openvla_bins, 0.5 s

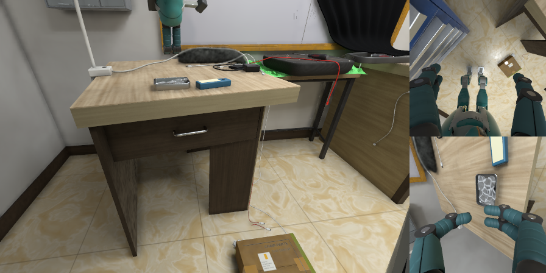R -98 -257 519, -18 30 94, 19 95 -26, 19, tips 0 -19 129, 12 18 131, -12 18 131. L -295 -142 101, 0 87 50, 60 -40 69, 126, tips 0 75 145, 12 -74 147, -12 -74 147. Camera 177, 0 -87 -50

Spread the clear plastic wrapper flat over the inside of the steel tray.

done
